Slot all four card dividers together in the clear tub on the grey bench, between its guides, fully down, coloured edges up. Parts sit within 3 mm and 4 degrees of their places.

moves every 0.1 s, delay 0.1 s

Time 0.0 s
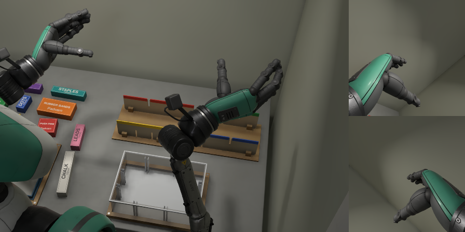C550 R542672431530485594590473467096t515488623i521606624m504606625r487607622l472604602e519767367 L451687472598489516518522404096t515512623i521394624m504394625r487393622l472396602e349753466

hold
R499497499e496500506 L500497499e506505497
R499490498e487499516 L499490498e516512491
R499482497501500500500e479494522 L498482497501500499500e522513485
R498476497e476488522 L498475497e524508480
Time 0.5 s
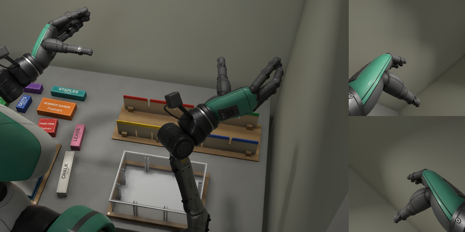C550 R541668430530485594590473467096t515488623i521606624m504606625r487607622l472604602e515765373 L450683472598489516518522404096t515512623i521394624m504394625r487393622l472396602e354756463

R498472497e476481521 L499472498e526501478
R499471498e477478518 L499471499e523496479
R500474500e479478514 L500474500e518492480
R500478501e480480509 L500477500e513490481
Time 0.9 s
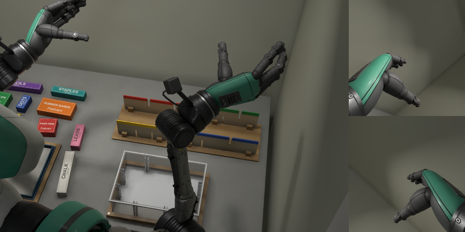C550 R541657429530484594590473467096t515488623i521606624m504606625r487607622l472604602e506756380 L450671471598489516518523404096t515512623i521394624m504394625r487393622l472396602e364755455

R500479501e481481506 L500479500e510489481
R501479500e482481505 L500479500e509488482
R501478500e482479506 L500478500e511487482
R500479501e482480506 L501479501e511487482
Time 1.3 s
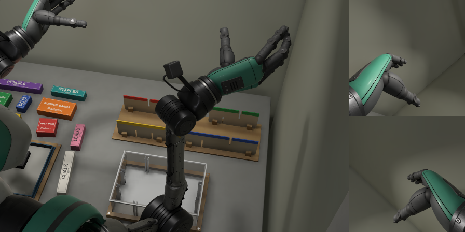C550 R541648430530484594590473467096t515488623i521606624m504606625r487607622l472604602e498748383 L450663471598489516518523404096t515512623i521394624m504394625r487393622l472396602e368750448

R500480501e482479506 L501479501e511487481
R501479501e481478507 L500479501e514487480
R501479501e479477509 L500479501e515487479
R500482501e477479508 L500482502e515488477
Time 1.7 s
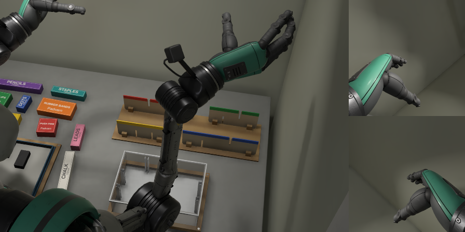C550 R541639430530485594590473467096t515488623i521606624m504606625r487607622l472604602e491738386 L450654472598489516518523404096t515512623i521394624m504394625r487393622l472396602e374744440

R500488502e476484506 L501488502e513492474
R501495502e479490507 Le515498477
Re487496507
R501502501
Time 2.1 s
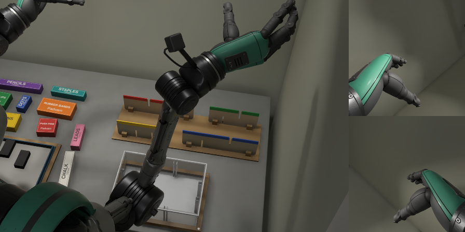C550 R541637431530485594591473467096t515488623i521606624m504606625r487607622l472604602e482734388 L450652472598489516518522404096t515512623i521394624m504394625r487393622l472396602e379743431

L500498501
hold
hold
hold
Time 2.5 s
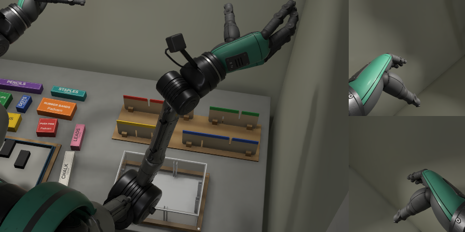C550 R542637431530485594591473467096t515488623i521606624m504606625r487607622l472604602e482734389 L451651472598489516518522404096t515512623i521394624m504394625r487393622l472396602e379743432

Ri501500500m501500500r500484501l500495502
Ri502500500r500456492l502471507
Ri502500500m502500500r502438465l506442491
Rr503454448l507443463
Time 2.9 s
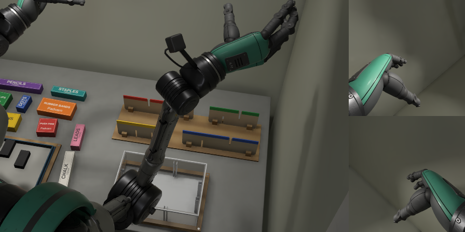C550 R542637431530485594590473467096t515488623i523605624m505606625r488559611l474570608e482734389 L451651472598489516518522404096t515512623i521394624m504394625r487393622l472396602e379743432

Rl505469455
Rl501494468
Rl500500490
R500499500499500500500t500501500i500495501m500498500r500500495l500500495
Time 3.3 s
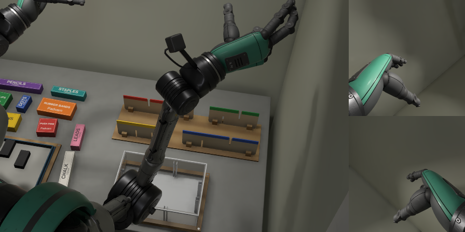C550 R542636431530485594590473467096t515488623i523606624m506606625r490540570l479539562e482734389 L450651472598489516518522404096t515512623i521394624m504394625r487393622l472396602e379743432

R498503502497499500500t500507501i500490501m500493500e507502494
R495508506495496500500t500511501i501486501m500488500e515504486
R491517512490493501500t500514501i501488500m500488500e523507477
R488525517485489502500t500512500i500489500m500488500e529506471
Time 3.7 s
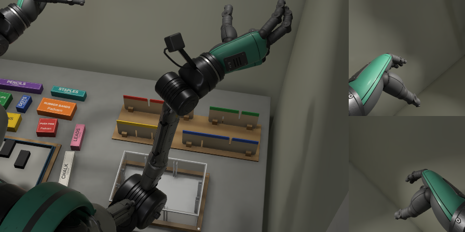C550 R540639433527490596592472472083t515497624i524593626m506597625r490540566l478539559e485735386 L450651472598489516518522404096t515512623i521394624m504394625r487393622l472396602e379743432

R485534523480486502500t500512500i500489500m500488500e525504474
R483540527477484501500t500513500i500488500m500488500e516502481
R481544530475483500500t500513500i500489500m500488500
R480544530475482499500t500511500i500495500m500488500
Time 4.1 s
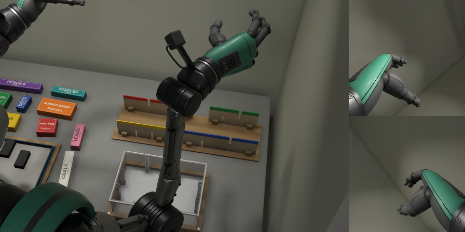C550 R532657444505522597595469503048t515515624i524576626m506580625r490540566l478539559e495737375 L451651472598489516518523404096t515512623i521394624m504394625r487393622l472396602e379742432

R480545530475483498500t500503500i500495500m500495500
R481545529476483496500t500502500m500496500
R481546529478483495500t500499500i500499500m500499500
R481547529478484494500t500508499i499496499m500495499r500501499l501500499
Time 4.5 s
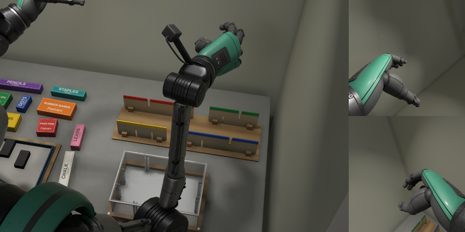C550 R523677456485554583589470535038t515519624i524572626m506573625r490540566l478539559e497737373 L451651472598489516518522404096t515512623i521394624m504394625r487393622l472396602e379743432

R481547529479485492500t500503500i500499500m500499500r500501500l501500500
R482547528480485491500t500505499i500497499m500497499
R482548528481485491500t500499500i500502500m500501500r500500501l500500501
R481549527482485490500
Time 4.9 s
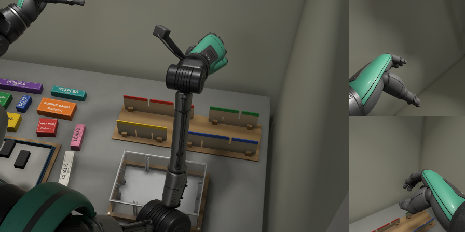C550 R515698467477577560575474561030t515524624i524570625m506570625r490540566l479539559e499736372 L450651472598489516518522404096t515512623i521394624m504394625r487393622l472396602e379743432

R481549527483485489500
R481550527484486488500
R481550527485486487500
R480551526485486487500
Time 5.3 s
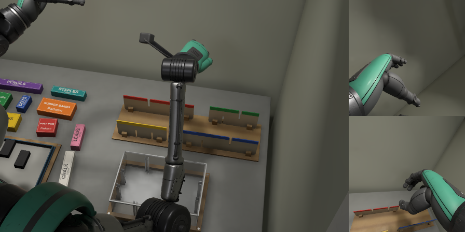C550 R507720477482592535556480580033t515523624i523572625m506571625r490540566l479539560e498735374 L451651472598489516518522404096t515512623i521394624m504394625r487393622l472396602e379743432

R481551525486486487500
R481551525487487486500
R481552525489487485500
R480552524490487485500
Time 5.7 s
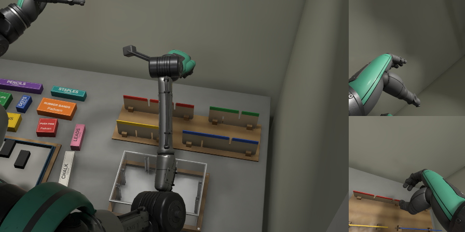C550 R500742486496599514536488593033t515523624i523572625m506571625r490540566l479539560e495734380 L451651472598489516518522404096t515512623i521394624m504394625r487393622l472396602e379742432

R482547522491488486500
R484541519492490488500e491494514
R489530514495492491500e495493511
R493521509497495494500
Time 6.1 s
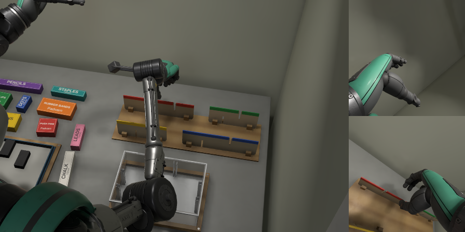C550 R494759493512599503520495598033t515523624i523572625m506571625r490540566l479539560e491731386 L450651472598489516518522404096t515512623i521394624m504394625r487393622l472396602e379743432

R496510505499497497500
hold
hold
hold
R500502499t500501500i500499500m500499500
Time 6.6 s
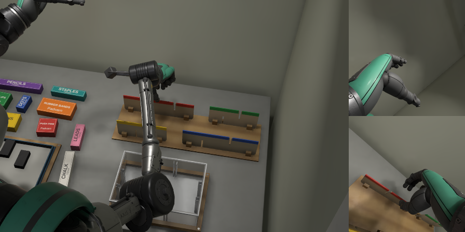C550 R493762494515599502517495598033t515523624i523572625m506571625r490540566l479539560e489731387 L450651472598489516518522404096t515512623i521394624m504394625r487393622l472396602e379743432

R500504499t500504500i500496500m500496500
R500508499
R500511499499501501500t500504500i500496500m500496500
R500515499t500503500i500496500m500496500
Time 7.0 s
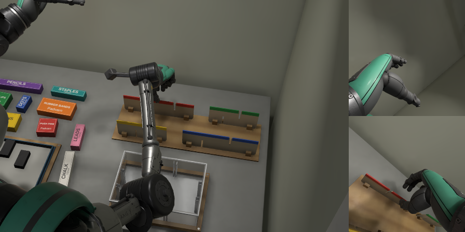C550 R494764494515599502517495598026t515526624i523568625m506568625r490540566l479539560e489732386 L450651472598489516518522404096t515512623i521394624m504394625r487393622l472396602e379743432

R500517499t500503500i500496500m500496500
R500516500t500503500i500496500m500496500
R500513500t500503500i500496500m500496500
R500509500t500503500i500496500m500496500
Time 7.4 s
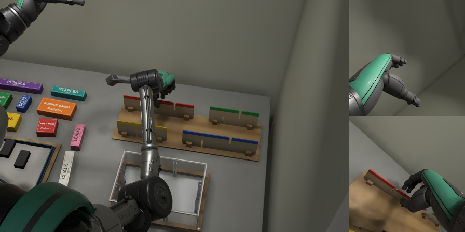C550 R494771494514599501518496598018t515530624i523563625m506563625r490540566l479539560e488733385 L450651472598489516518522404096t515512623i521394624m504394625r487393622l472396602e379743432

R499506500t500503500i500496500m500496500
R500503500t500503500i500496500m500496500
R500501500t499503500i500496500m500496500
Rt499503500i500496500m500496500
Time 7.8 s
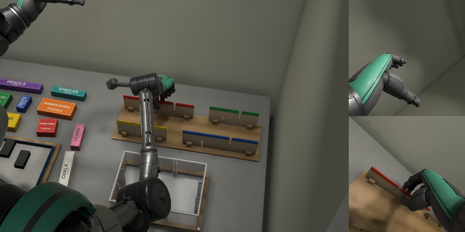C550 R493773494514599501518496598009t516533624i523558625m506558625r490540566l479539560e488734385 L450651472598489516518522404096t515512623i521394624m504394625r487393622l472396602e379742432

Rt500504500i500495500m500496500
Rt500504500i500495500m500496500
Rt500504500i500495500m500496500
Rt500504500i500499500m501500500
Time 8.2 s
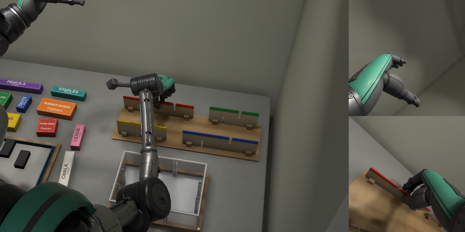C550 R494773494514599501518496598001t515537624i524553626m506553625r490540566l479539560e488734385 L450651472598489516518522404096t515512623i521394624m504394625r487393622l472396602e379743432

Rt500502499i500498499m500499499
Rt501505498i499497498m500497498r500500497l500500498
R500497499
R500494499t500505499i499496499m500496499r500500497l501500497
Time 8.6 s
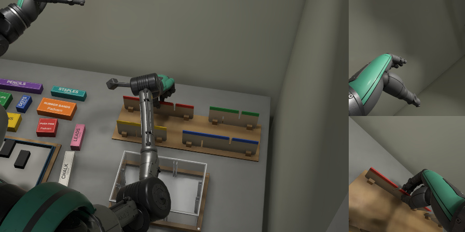C550 R494773494514599501518496598000t515538624i524553625m506553625r490540565l479539559e488734385 L451651472598489516518522404096t515512623i521394624m504394625r487393622l472396602e379743432

R500486499r500500497
R500479499r500500497l501500497
R500471500
R500467500
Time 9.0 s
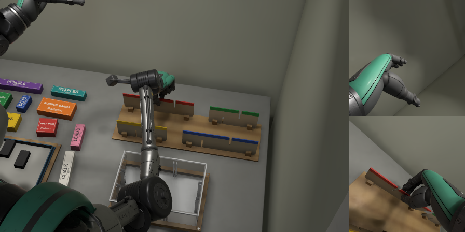C550 R494767494514599501518496598000t515538625i524552626m507552626r491540561l479539555e489732386 L450651472598489516518523404096t515512623i521394624m504394625r487393622l472396602e379742432

R500466500t501506498r499501498l500501499
R500469500
R500476500
R500484500
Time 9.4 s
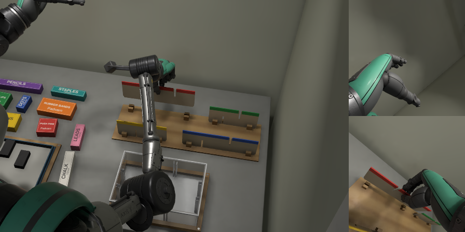C550 R494754494514599501518496598000t515538624i524552626m507552626r490541559l479540554e490728388 L450651472598489516518522404096t515512623i521394624m504394625r487393622l472396602e379742432

R499492500
hold
hold
hold
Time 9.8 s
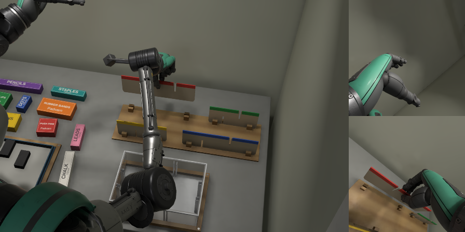C550 R493751494514599501518496598000t515538624i524552626m507552626r490541559l479540554e490728389 L450651472598489516518522404096t515512623i521394624m504394625r487393622l472396602e379743432

R500500496500496500500
R500499492500492500500
R501499486500486500500
R501498482500480500500
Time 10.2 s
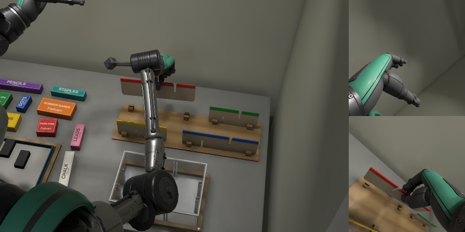C550 R493751491514599503507496600000t515538624i524552626m507552626r490541559l479540554e493729386 L450651472598489516518522404096t515512623i521394624m504394625r487393622l472396602e379743432

R501498476500474500500
R500497473500471500500
R500498471500469500500
R501498471500468501500
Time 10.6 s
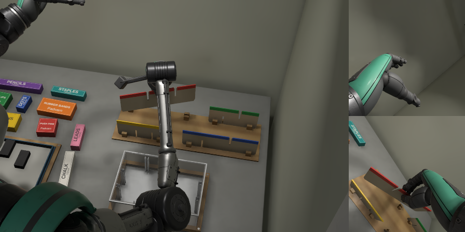C550 R494750481513599508469496595000t515538624i524552626m507552626r490541559l479540554e500732376 L451651472598489516518523404096t515512623i521394624m504394625r487393622l472396602e379743432

R501498472500468501500
R501499472499468500500
R501499472499468500500
R501499472499468501500
